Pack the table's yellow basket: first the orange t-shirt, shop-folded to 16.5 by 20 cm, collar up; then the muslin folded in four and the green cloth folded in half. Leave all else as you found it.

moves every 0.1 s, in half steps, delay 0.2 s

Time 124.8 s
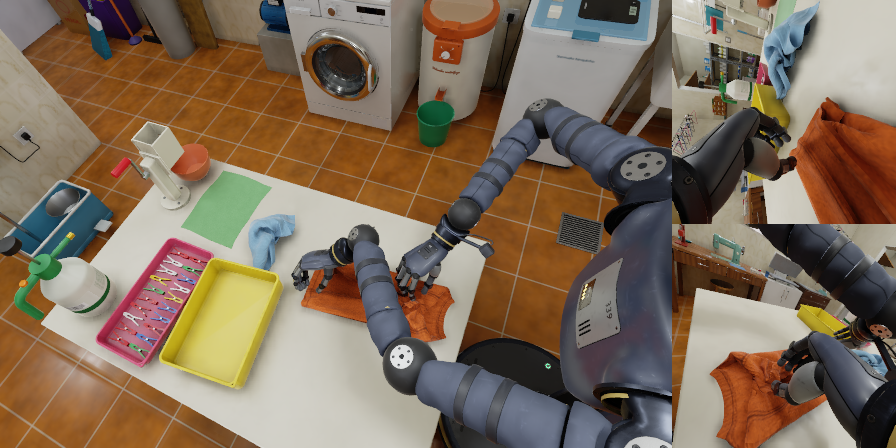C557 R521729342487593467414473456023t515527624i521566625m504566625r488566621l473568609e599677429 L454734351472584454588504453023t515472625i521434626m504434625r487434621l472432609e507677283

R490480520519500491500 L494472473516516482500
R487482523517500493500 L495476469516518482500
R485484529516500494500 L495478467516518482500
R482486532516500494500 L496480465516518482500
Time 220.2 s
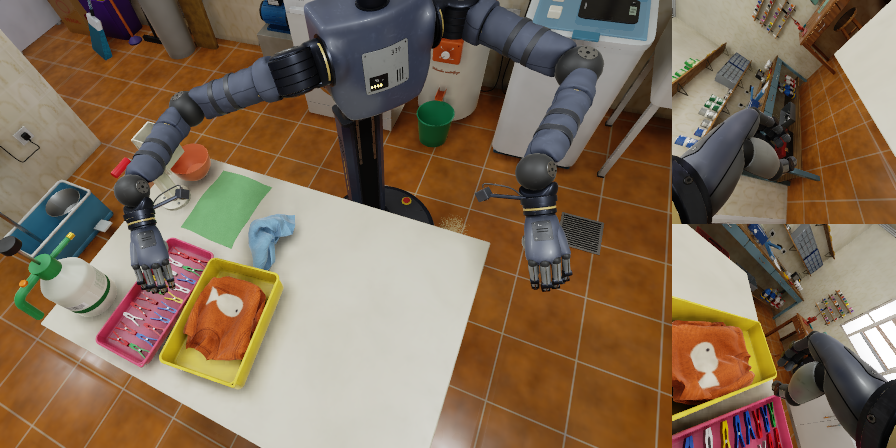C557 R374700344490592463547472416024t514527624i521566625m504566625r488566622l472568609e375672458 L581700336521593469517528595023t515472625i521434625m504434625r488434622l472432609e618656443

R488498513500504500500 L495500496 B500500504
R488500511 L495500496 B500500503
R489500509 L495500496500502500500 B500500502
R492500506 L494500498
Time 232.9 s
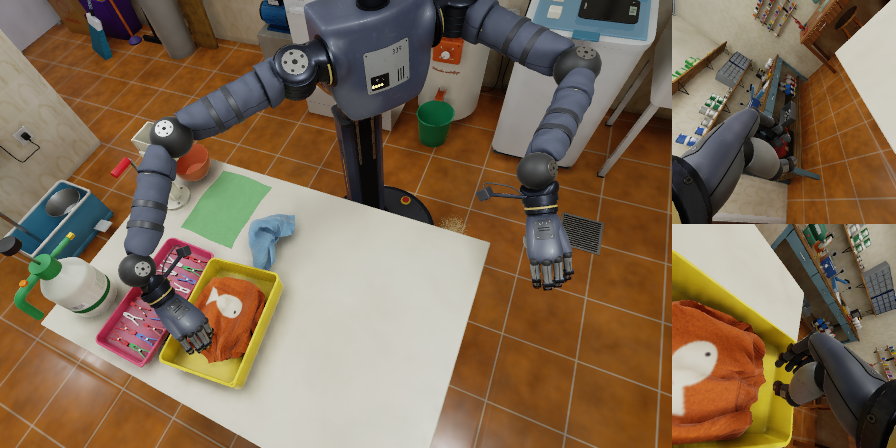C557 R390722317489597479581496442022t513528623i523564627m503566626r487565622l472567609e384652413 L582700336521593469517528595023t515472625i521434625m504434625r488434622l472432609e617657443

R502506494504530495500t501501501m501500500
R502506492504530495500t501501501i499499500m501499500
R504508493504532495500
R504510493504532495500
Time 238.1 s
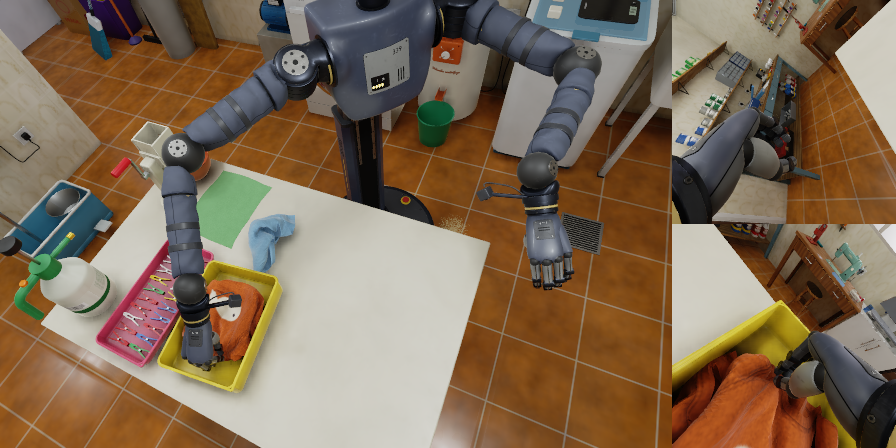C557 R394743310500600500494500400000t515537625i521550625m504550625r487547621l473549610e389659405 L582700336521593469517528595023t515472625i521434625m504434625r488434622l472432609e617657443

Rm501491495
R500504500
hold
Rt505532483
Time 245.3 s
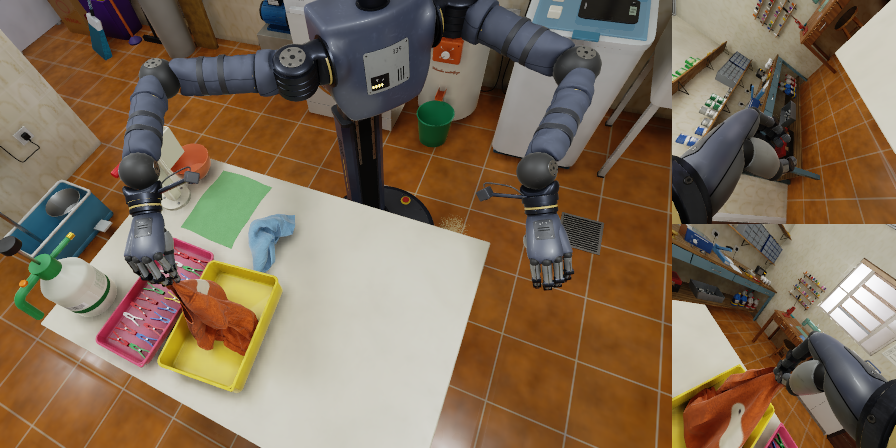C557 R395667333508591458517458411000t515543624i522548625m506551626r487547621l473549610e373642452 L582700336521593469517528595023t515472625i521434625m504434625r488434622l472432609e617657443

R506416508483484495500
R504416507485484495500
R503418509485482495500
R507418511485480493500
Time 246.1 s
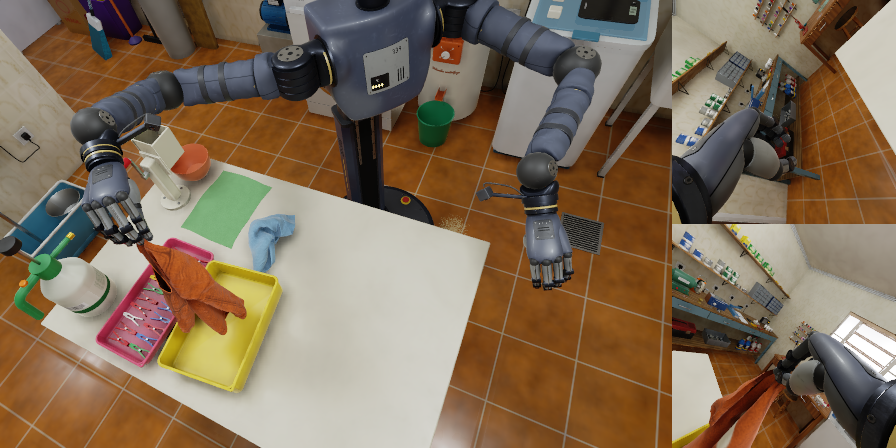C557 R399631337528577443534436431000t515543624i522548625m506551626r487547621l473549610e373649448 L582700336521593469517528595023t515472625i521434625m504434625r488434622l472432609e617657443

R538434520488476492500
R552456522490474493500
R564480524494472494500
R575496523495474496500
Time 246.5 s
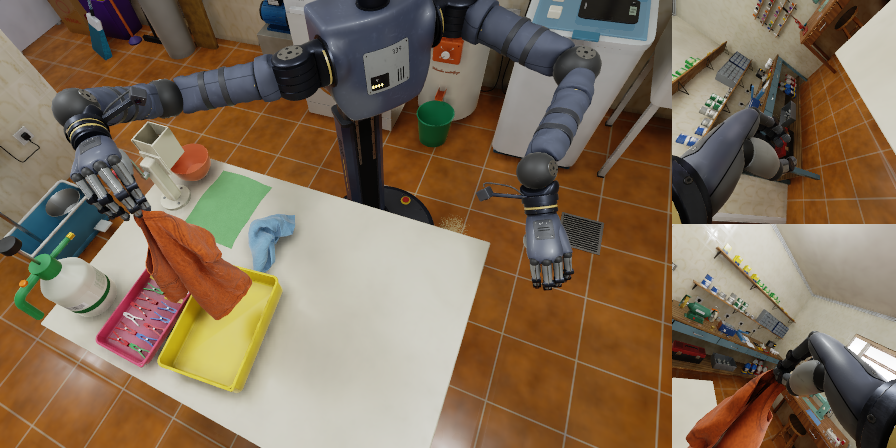C557 R407617341542570442541428444000t515543624i522548625m506551626r487547621l473549610e373650442 L582700336521593469517528595023t515472625i521434625m504434625r488434622l472432609e617657443

R580500520497476497500
R581502516499480498500
R583504517501482498500
R583504517500482500500
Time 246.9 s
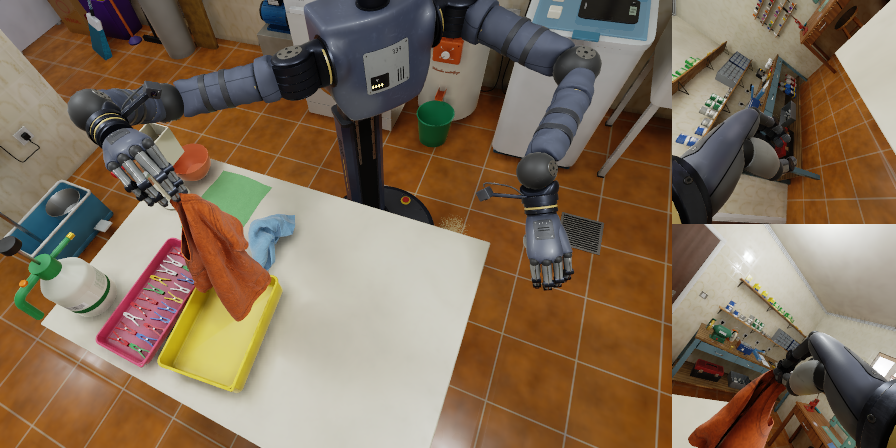C557 R424617345553567449548426453000t515543624i522548625m507551626r487547621l473549610e374651440 L582700336521593469517528595023t515472625i521434625m504434625r488434622l472432609e617657443

R582506519498482499500
R580508520499482498500
R579512522501484498500
R578516524500484500500
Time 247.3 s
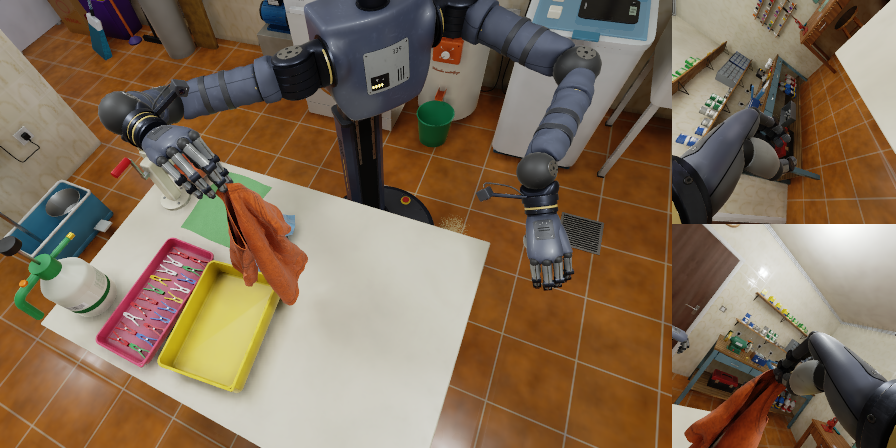C557 R443618349560567456554425461000t515543623i522548625m507551626r487547621l473549610e374650437 L582700336521593469517528595023t515472625i521434625m504434625r488434622l472432609e617657443

R578520524498484499500
R576524525498486499500
R572528524500488500500
R566528522500488500500
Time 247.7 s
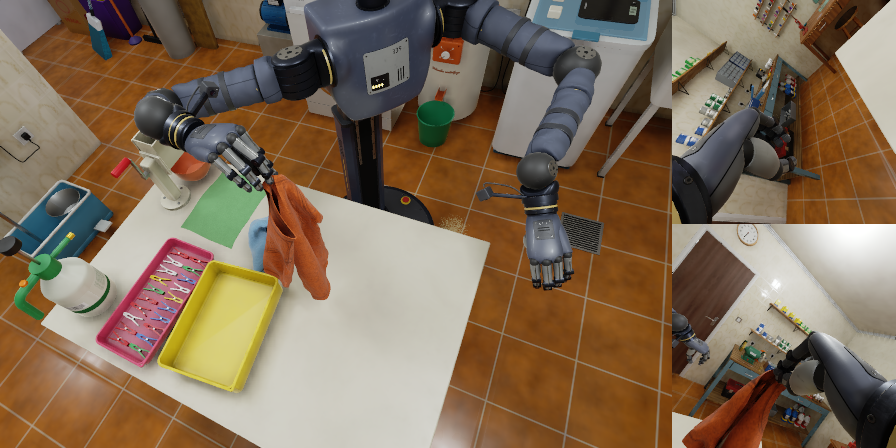C557 R460622354565566462558425467000t515543623i522548625m507551626r487547621l473549610e375649434 L582700336521593469517528595023t515472625i521434625m504434625r488434622l472432609e617657443

R556526521500490500500
R541520517500494500500
R528514511500496500500
R515506507
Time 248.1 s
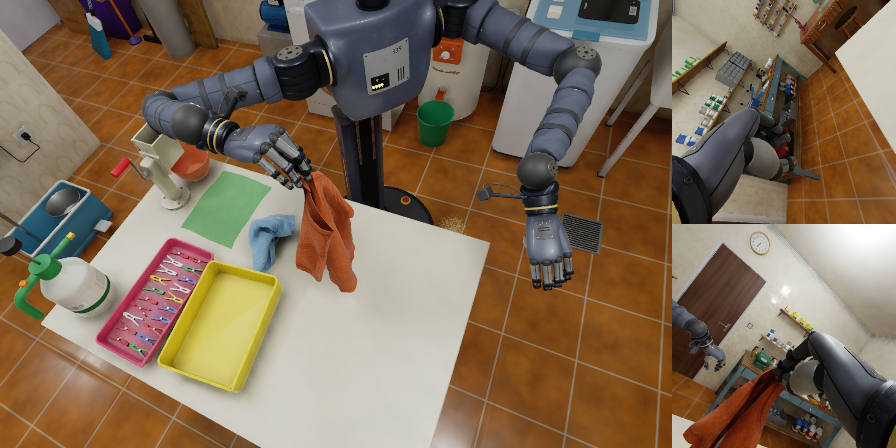C557 R472628359567567467560425471000t515543623i522548625m507551626r487547621l473549610e376649431 L582700336521593469517528595023t515472625i521434625m504434625r488434622l472432609e617657443

hold
hold
hold
hold
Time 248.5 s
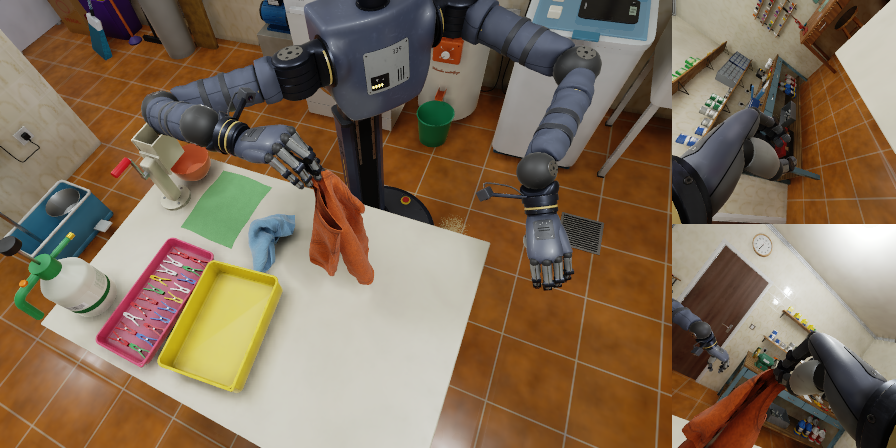C557 R474629359567567468560425472000t515543623i522548625m507551626r487547621l473549610e376648431 L582700336521593469517528595023t515472625i521434625m504434625r488434622l472432609e617657443

hold
R502500501
R504500499 B500500499
R504500499500498500500 L496500499 B500500497
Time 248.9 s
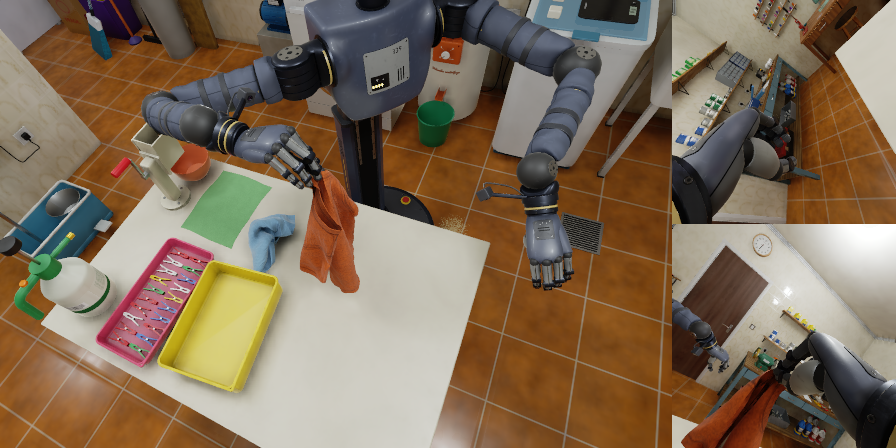C557 R474629359567567468560425471000t515543623i522548625m507551626r487547621l473549610e376648431 L582700336521593469517528595023t515472625i521434625m504434625r488434622l472432609e617657443

R504498499 L493500496500502500500 B500500495
R504498499 L491500495 B500500493
R507500498500498500500 L489498495 B500500491
R511500499 L489498497500502500500 B500500489
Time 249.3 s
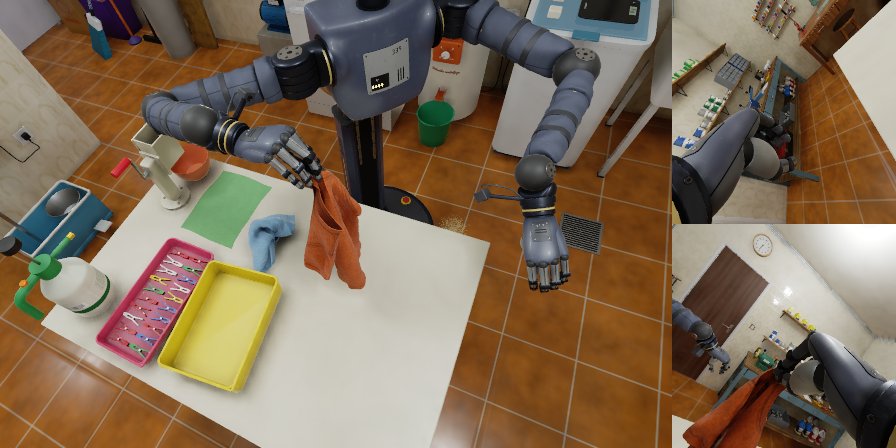C557 R473629359567567468560426471000t515543623i522548625m507551626r487547621l473549610e375648431 L579700334521593469519528594023t515472625i521434625m504434625r488434622l472432609e616657441

R513500498500496500500 L490500497 B500500487
R518500497500496500500 L493500496 B500500486
R522500496500496500500 L493500496500502500500 B500500485
R526498495500494500500 L492500498 B500500484
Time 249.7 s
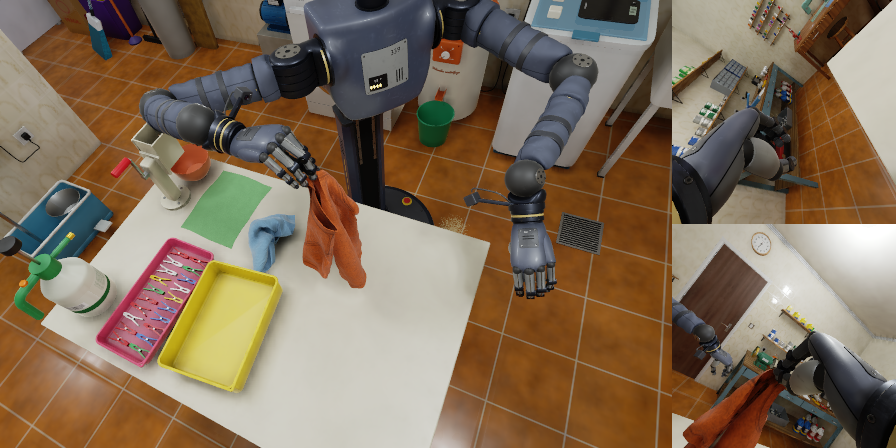C557 R471629360567567467560426470000t515543623i522548625m507551626r487547621l473549610e374648432 L571700331519593468523528593023t515472625i521434625m504434625r488434622l472432609e612657436

R529498494500494500500 L494500498 B500500483
R529500494500494500500 L494500498 B500500481
R531500495500494500500 L494500498500502500500 B500500480
R533498493501492498500 L492500498 B500500479
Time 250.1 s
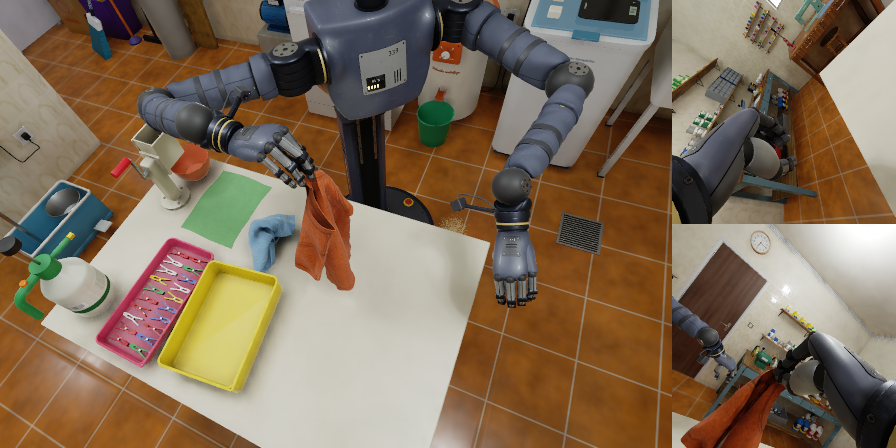C557 R470629360566567466560426470000t515543623i522548625m507551626r487547621l473549610e373647433 L561700327517593467528528592023t515472625i521434625m504434625r488434622l472432609e608657429

R536498492501492498500 L492498498 B500500478
R538500491500492500500 L494500498 B500500477
R540500491500492500500 L496500499 B500500477
R542500492500492500500 L496500499 B500500476
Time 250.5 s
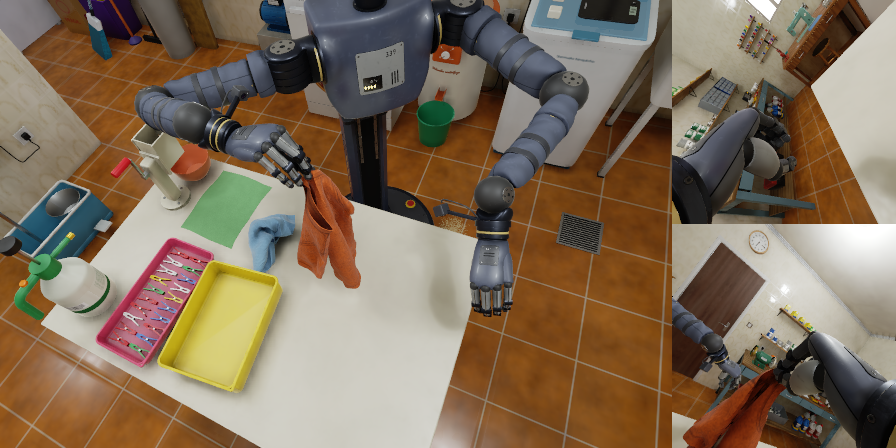C557 R469629360566567466559426469000t515543623i522548625m507551626r487547621l473549610e372646434 L548700323515593466535528589023t515472625i521434625m504434625r488434622l472432609e603657422

R544500492498490499500 L496498501500502500500 B500500476
R544498492498490499500 B500500475
R544498492500490500500e520490460 L500500500 B500500476
R545500491500490500500e518488462 L500500500e502492501 B500500475
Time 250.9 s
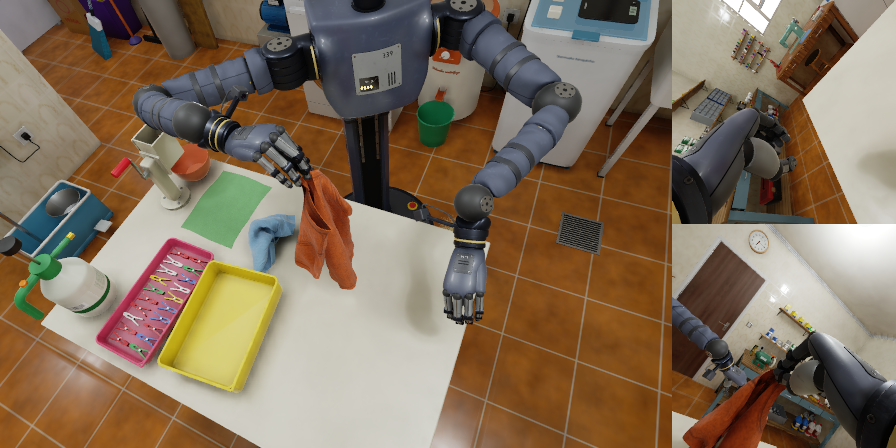C557 R469629360566567466559425470000t515543623i522548625m507551626r487547621l473549610e371646434 L535700320512593465542528586023t515472625i521434625m504434625r488434622l472432609e597657414

R545500491500492500500 B500500476
R545500491500492500500 B500500476
R545498491500490500500 L502502501 B500500476
R545498491500490500500 B500500477
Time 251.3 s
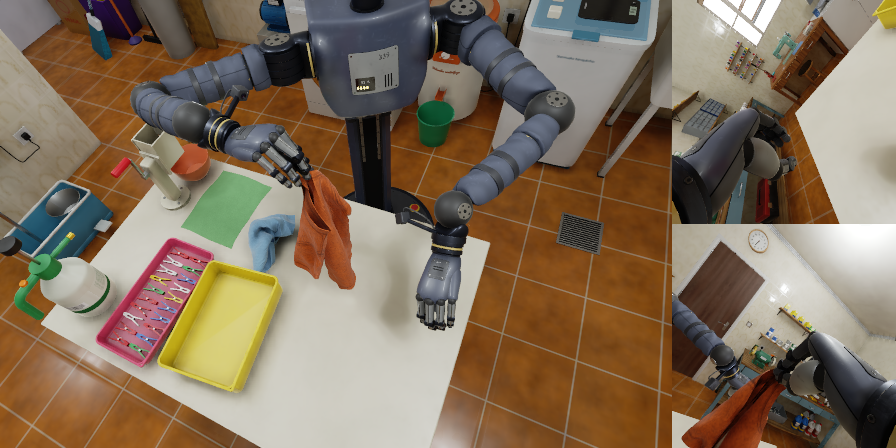C557 R469629360566567466559426469000t515543623i522548625m507551626r487547621l473549610e370644435 L522700317509593464549528583023t515472625i521434625m504434625r488434622l472432609e591656407

R544500492500490500500 L504500501 B500500478
R542500492500492500500 L504500501 B500500478
R542500492500492500500 L504500501 B500500479
R540500493498492499500 L504500501500498500500 B500500480
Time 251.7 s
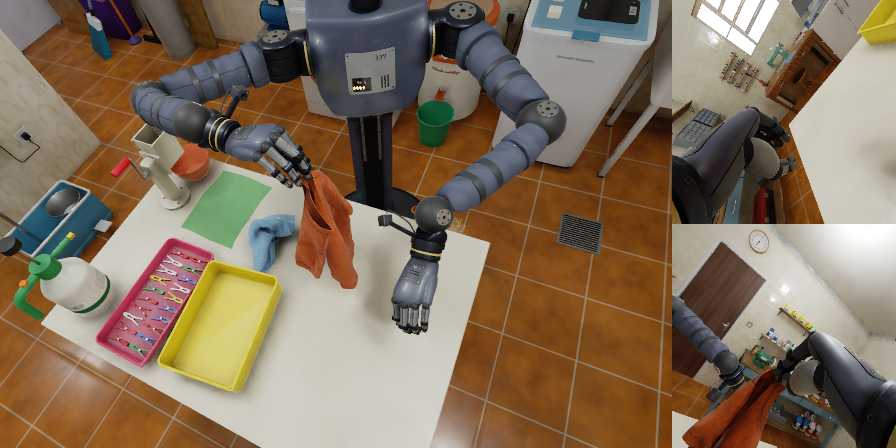C557 R469629360566567466559426469000t515543623i522548625m507551626r487547621l473549610e371643435 L510700316507593463554528580023t515472625i521434625m504434625r488434622l472432609e585656401

R538500493498492499500 L506498500 B500500482
R538498493500492500500 L506498500 B500500483
R536500492500492500500e519492470 L508500502 B500500484
R533500493500492500500 L508500502 B500500485
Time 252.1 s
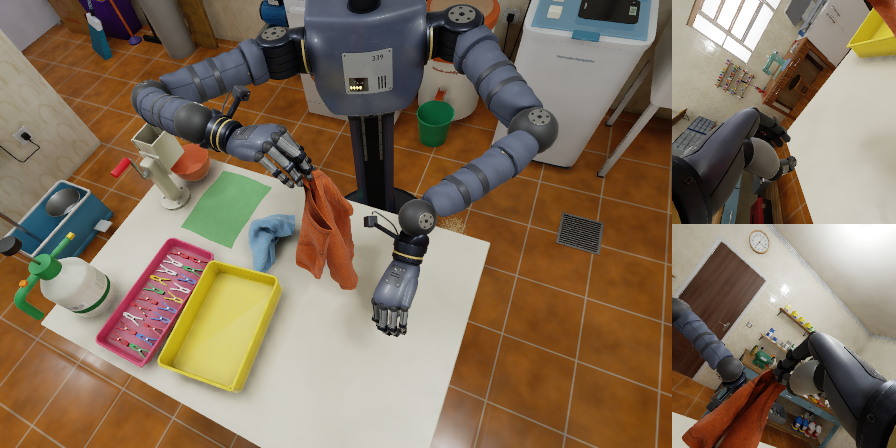C557 R470629360566567466560426470000t515543623i522548625m507551626r487547621l473549610e372643434 L502700316505593463558527577023t515472625i521434625m504434625r488434622l472432609e581656397

R530498497500494500500 L508500500500498500500 B500500487
R526498495500494500500 L508498500 B500500489
R525500495500494500500 L510500501500498500500 B500500490
R522500496 L511500499 B500500492
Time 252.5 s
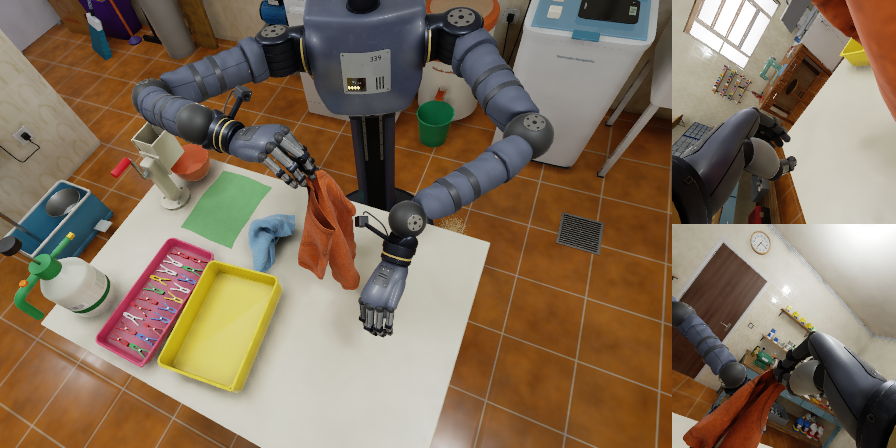C557 R471629360566567467560426470000t515543623i522548625m507551626r487547621l473549610e373642434 L496700316504593463560527575023t515472625i521434625m504434625r488434622l472432609e578656394

R518500497500496500500 L509500498500498500500 B500500494
R515500498 L508500500 B500500495
R513500498 L510500501500498500500
R511498499498498499500 L510500501
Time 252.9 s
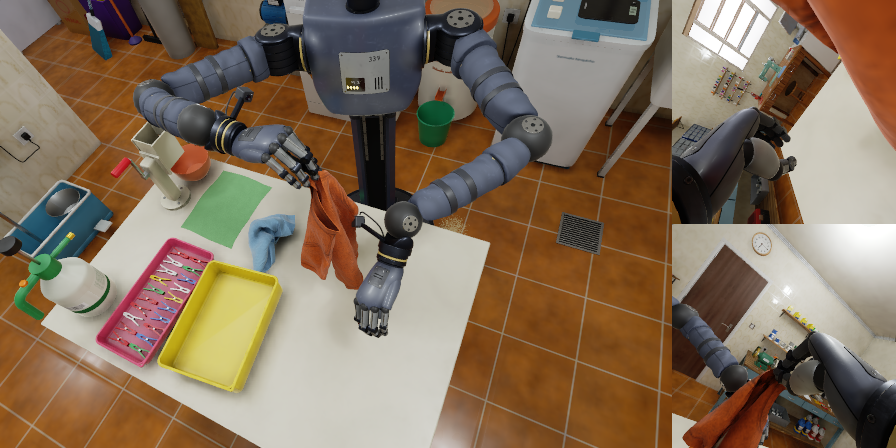C557 R473629359567567468560426471000t515543623i522548625m507551626r487547621l473549610e374642433 L494700316504593463561527574023t515472625i521434625m504434625r488434622l472432609e577656393

R509498498 L510498501
R509500498500498500500 L510498501500498500500
hold
hold
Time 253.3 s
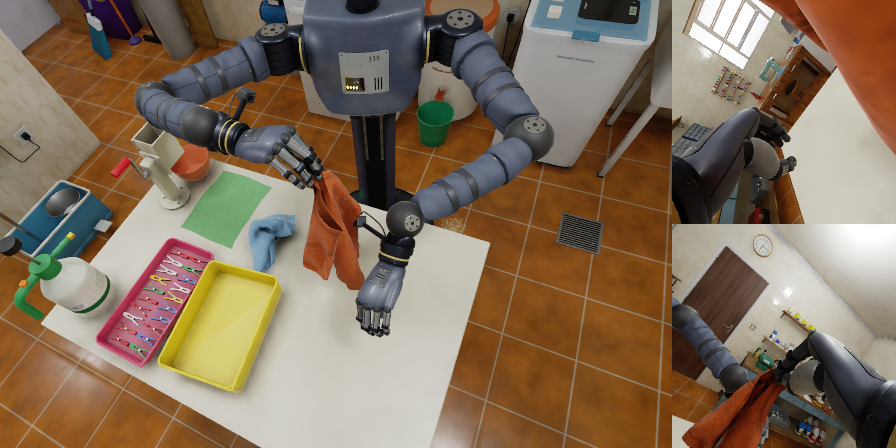C557 R475629359567567468561426472000t515543623i522548625m507551626r487547621l473549610e375642432 L496700316504593463560527575023t515472625i521434625m504434625r488434622l472432609e579656393

hold
hold
hold
R502500501
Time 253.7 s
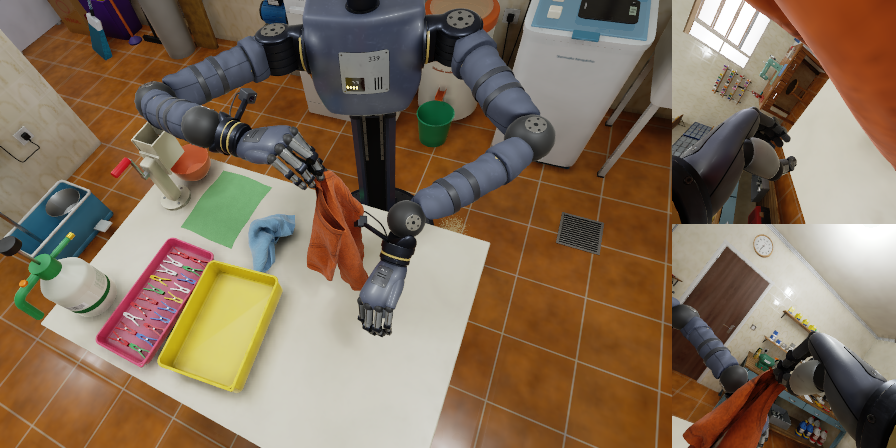C557 R475629359567567468561426472000t515543623i522548625m507551626r487547621l473549610e375643432 L496700316504593463560527575023t515472625i521434625m504434625r488434622l472432609e579656393

hold
hold
hold
hold
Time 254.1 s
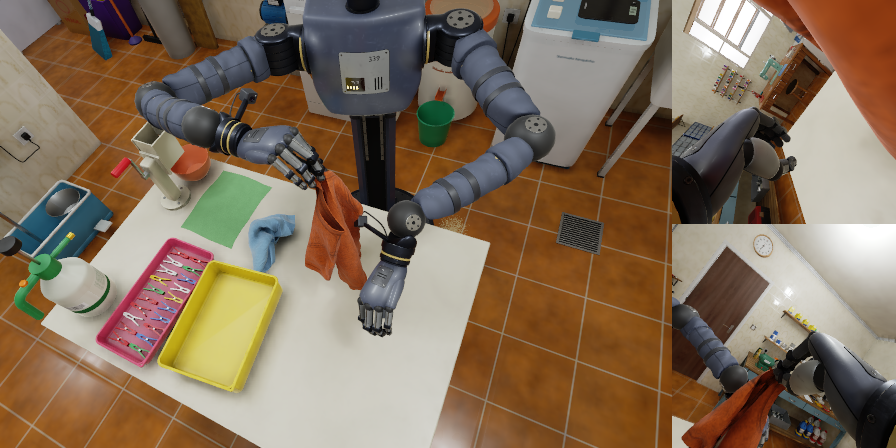C557 R475629359567567468561426472000t515543623i522548625m507551626r487547621l473549610e375643432 L497700316504593463560527575023t515472625i521434625m504434625r488434622l472432609e579656393

hold
hold
hold
hold
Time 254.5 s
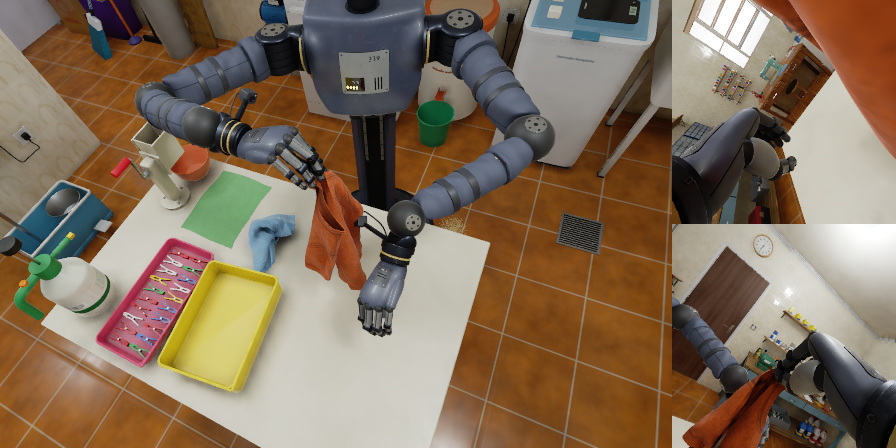C557 R475629359567567468561426472000t515543623i522548625m507551626r487547621l473549610e375643432 L496700316504593463560527575023t515472625i521434625m504434625r488434622l472432609e579656393

hold
hold
L504496501503500505500t500507500i500493500m500493500r500493500l500493500
L508494500506500508500t500509500i500491500m500491500r500490500l500490500
L513490500510500514500m500492500r500492500l500492500
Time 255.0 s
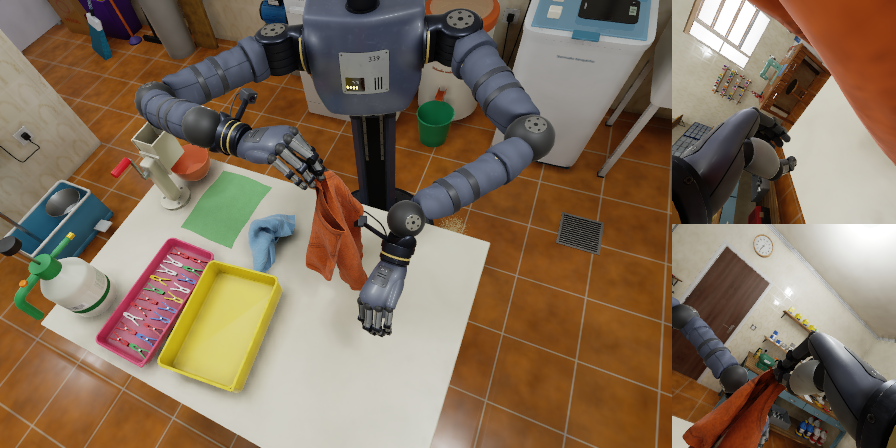C557 R475629359567567468561426472000t515543623i522548625m507551626r487547621l473549610e375643432 L497699316503593464559528576026t515473625i521433625m504433626r488433622l472431609e579656393

L515488500515502519500
L518486501518502522500
L518484503520502523500
L518482501522502525500
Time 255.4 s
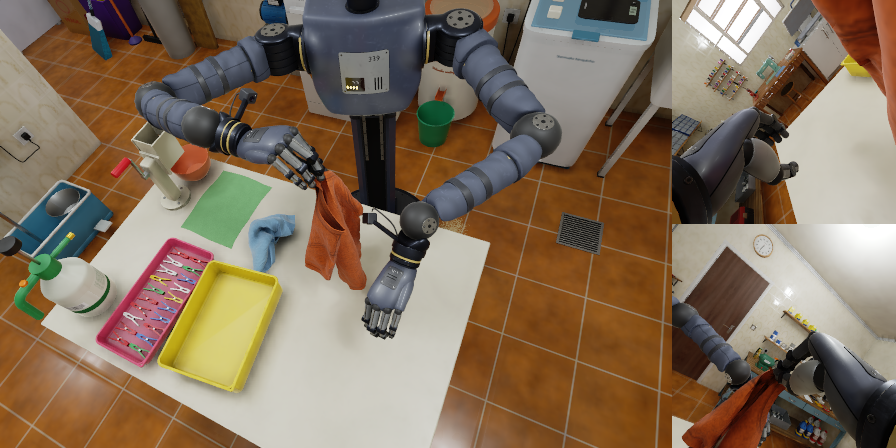C557 R475629359567567468561426472000t515543623i522548625m507551626r487547621l473549610e375643432 L499697316491596474557527578041t515481625i521425625m504425626r487425622l472423609e583656395

L516482503521502527500
L515484505522500525500
L513484506522502525500
L511482505522502525500
